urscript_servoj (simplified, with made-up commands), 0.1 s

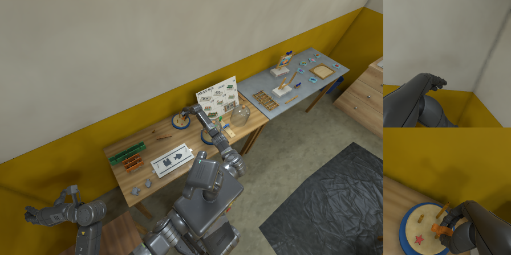R joints 43 29 -10 56 32 -60 8, 630 -420 885, 4 15 -99, 97 -25 0, 9, tips 15 34 124, 24 58 126, 6 60 125, -10 43 56, -22 42 51. L joints 29 98 12 128 47 -94 123, 387 492 1386, 86 11 -50, -3 -97 -25, 96, tips 15 12 123, 21 -106 124, 4 -106 125, -13 -107 122, -28 -104 102. Torso joints 369. Base. Camera -91 214 2139, 40 -40 -83, -68 -74 3
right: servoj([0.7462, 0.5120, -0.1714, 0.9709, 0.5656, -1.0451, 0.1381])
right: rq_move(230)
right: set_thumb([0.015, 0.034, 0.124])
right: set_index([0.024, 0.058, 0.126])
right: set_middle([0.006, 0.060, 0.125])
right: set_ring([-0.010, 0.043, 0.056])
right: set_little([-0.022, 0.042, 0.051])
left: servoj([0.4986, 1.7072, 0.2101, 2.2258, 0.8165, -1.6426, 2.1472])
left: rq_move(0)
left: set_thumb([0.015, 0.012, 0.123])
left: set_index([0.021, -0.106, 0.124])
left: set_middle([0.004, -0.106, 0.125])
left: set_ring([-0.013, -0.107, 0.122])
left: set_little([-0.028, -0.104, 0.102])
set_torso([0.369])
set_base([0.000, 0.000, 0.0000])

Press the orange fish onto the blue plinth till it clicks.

right: servoj([0.7426, 0.5051, -0.1727, 0.9470, 0.5656, -1.0228, 0.1286])
right: rq_move(255)
right: set_thumb([0.018, 0.059, 0.114])
right: set_index([0.022, 0.046, 0.121])
right: set_middle([0.006, 0.048, 0.119])
right: set_ring([-0.011, 0.042, 0.056])
right: set_little([-0.021, 0.042, 0.051])
left: servoj([0.4911, 1.7141, 0.2125, 2.2249, 0.8193, -1.6379, 2.1532])
